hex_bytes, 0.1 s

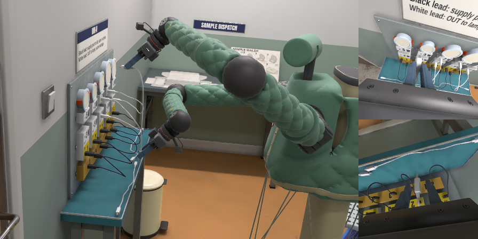R -96 706 1577, -70 71 -2, -3 -5 -100, 36. L -162 348 1580, -71 71 4, 6 0 100, 12. Base. Camera 1591, 3 33 94, 100 -8 0

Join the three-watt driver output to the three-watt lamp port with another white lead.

800800800800800800ACC800800800800800800FFF800800800
